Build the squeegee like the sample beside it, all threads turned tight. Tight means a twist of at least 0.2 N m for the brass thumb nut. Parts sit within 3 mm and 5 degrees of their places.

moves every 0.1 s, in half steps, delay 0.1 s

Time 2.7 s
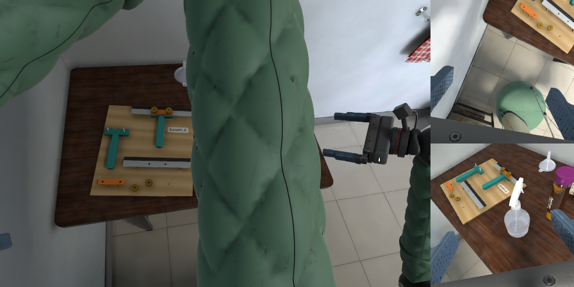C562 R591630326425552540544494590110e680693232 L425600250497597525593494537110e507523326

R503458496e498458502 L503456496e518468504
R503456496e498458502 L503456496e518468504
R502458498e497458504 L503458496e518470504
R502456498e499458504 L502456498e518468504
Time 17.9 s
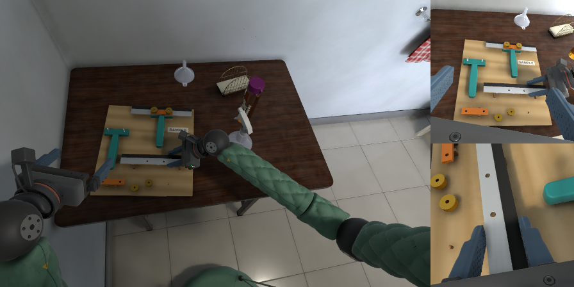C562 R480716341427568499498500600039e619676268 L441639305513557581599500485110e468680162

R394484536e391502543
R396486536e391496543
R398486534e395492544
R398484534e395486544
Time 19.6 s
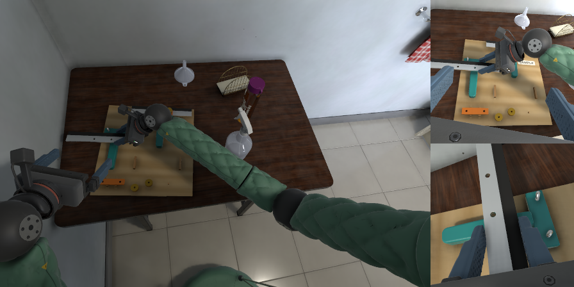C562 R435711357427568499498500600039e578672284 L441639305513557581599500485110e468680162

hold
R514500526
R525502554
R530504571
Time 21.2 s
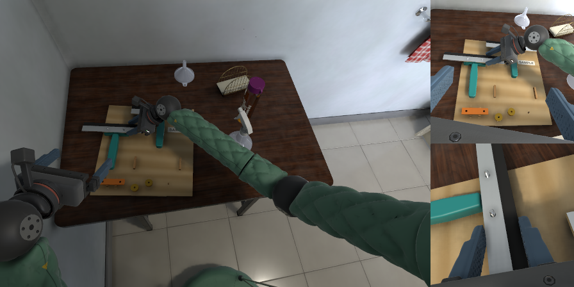C562 R441721373427568499498500600039e577668293 L441639305513557581599500485110e468680162

R502502498
hold
hold
R502498500500500500513
hold
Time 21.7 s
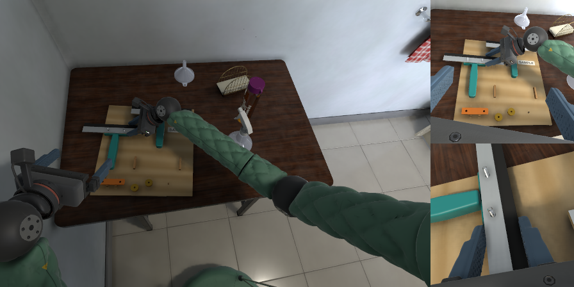C562 R441722373427568499498500600039e577668292 L441639305513557581599500485110e468680162

hold
hold
R502492498
R502472498
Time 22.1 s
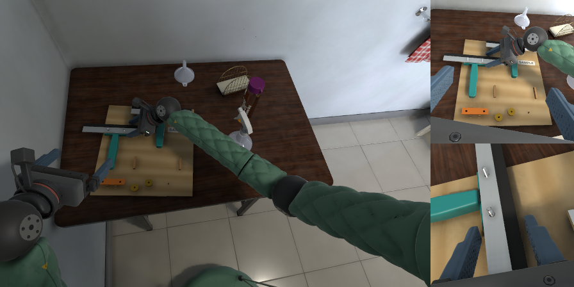C562 R441722373427568499498500600052e577668293 L441639305513557581599500485110e468680162

R501452492e498500502
R499452462499500504497e506510483
R496466427499500506500e516520460
R497480409499500506500e518526446
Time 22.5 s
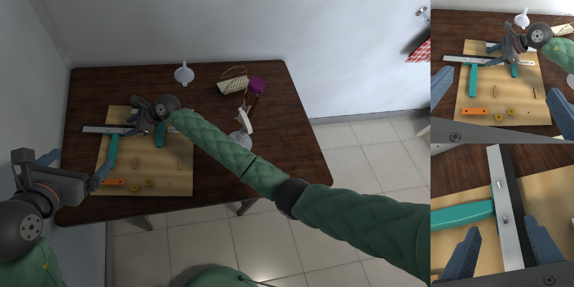C562 R441713365426567499498500600051e581671288 L441639305513557581599500485110e468680162

R496486402499498508494e517526440
R494492400501500508500
R494492400501500508500
R496492400499500508500
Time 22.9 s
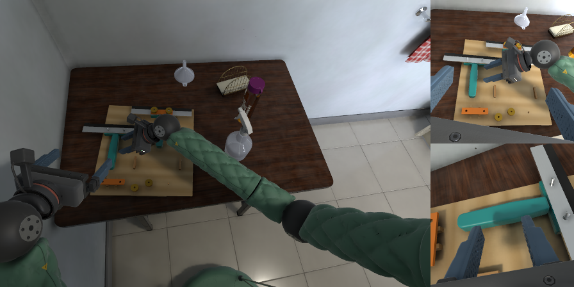C562 R439712344422563499498500600045e586676273 L441639304513557581599500485110e468680162

R496492400499500508500e511518433
R496494402499500508500e510518431
R496494411499500508500e509514439
R498494431
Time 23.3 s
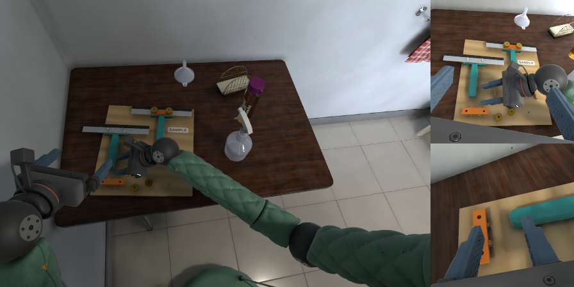C562 R438711324419559499499500600045e590680258 L441639304513557581599500485110e468680162

R498494457499500504500
R501496480
hold
hold
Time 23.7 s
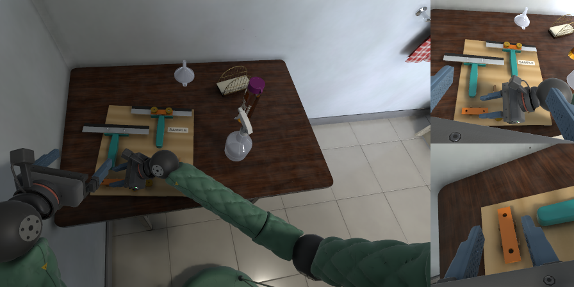C562 R438710318418557499499501600045e591681254 L441639305513557581599500485110e468680162

hold
R502516500
R504534501502498500500
R504542501
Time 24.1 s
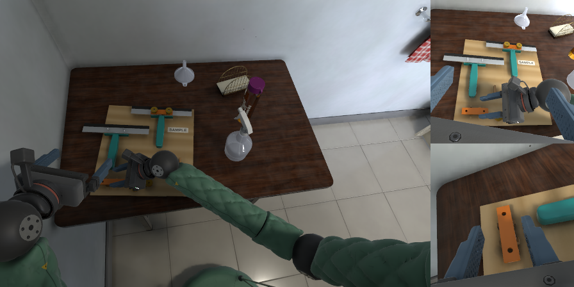C562 R438714318418557498498500600045e592681255 L441639304513557581599500485110e468680162

R504538501
R502530500
R502518500
R502508498
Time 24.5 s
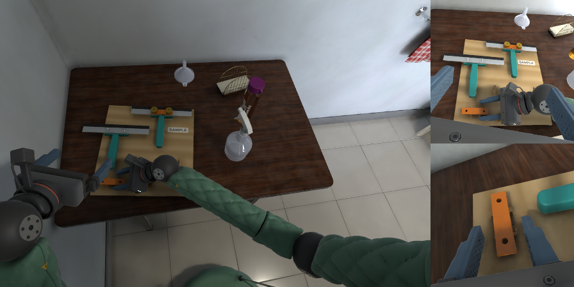C562 R438721318418557498498500600045e592681256 L441639305513557581599500485110e468680162

R502500498
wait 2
R502496500500500500460
R502496500500500500460
R502496500500500500460
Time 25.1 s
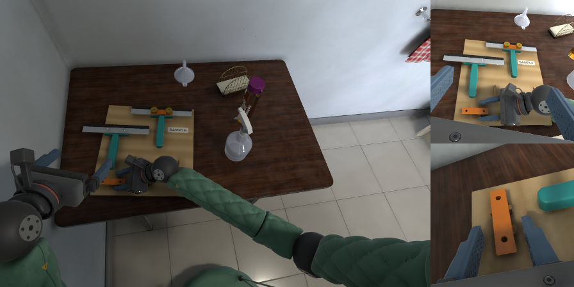C562 R438722318418558498498500600045e592681256 L441639304513557581599500485110e468680162

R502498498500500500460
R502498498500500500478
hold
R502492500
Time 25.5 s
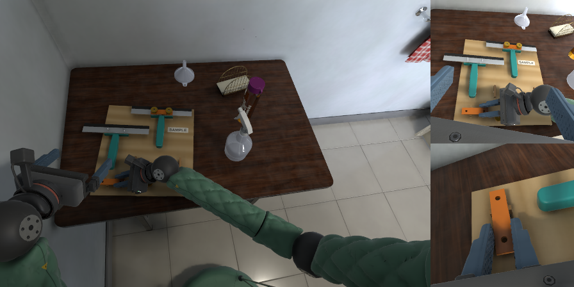C562 R438722318418558498498500600021e592681256 L441639304513557581599500485110e468680162

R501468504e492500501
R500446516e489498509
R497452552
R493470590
